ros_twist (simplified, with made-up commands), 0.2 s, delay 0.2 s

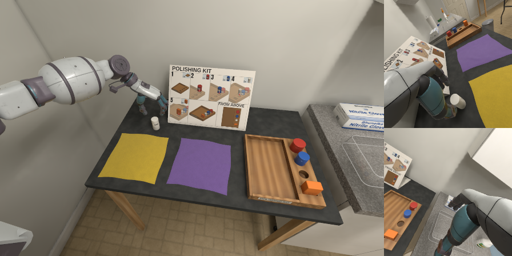R 552 -510 392, 0 0 -100, 100 0 0, 119, tips 21 -14 152, 30 130 154, 6 130 155. L 716 358 116, 0 1 -100, -28 96 1, 60, tips 22 -18 153, 30 -98 154, 6 -99 155. Base. Head 14 47. Camera 136 19 685, 66 16 -73, 24 -97 0

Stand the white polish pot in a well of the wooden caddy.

right_twist: {linear: {x: 0.000, y: 0.000, z: 0.000}, angular: {x: 0.00, y: 0.00, z: 0.00}}
right_gripper: {position: 0.119}
right_thumb: {thumb_x: 0.000, thumb_y: 0.000, thumb_z: 0.000}
right_index: {index_x: 0.000, index_y: 0.000, index_z: 0.000}
right_middle: {middle_x: 0.000, middle_y: 0.000, middle_z: 0.000}
left_twist: {linear: {x: -0.010, y: -0.002, z: -0.104}, angular: {x: 0.00, y: 0.00, z: 0.00}}
left_gripper: {position: 0.060}
left_thumb: {thumb_x: 0.000, thumb_y: 0.000, thumb_z: 0.000}
left_index: {index_x: 0.000, index_y: 0.000, index_z: 0.000}
left_middle: {middle_x: 0.000, middle_y: 0.000, middle_z: 0.000}
cmd_vel: {linear: {x: 0.000, y: 0.000}, angular: {z: 0.00}}
head: {pan: 0.00, tilt: 0.00}
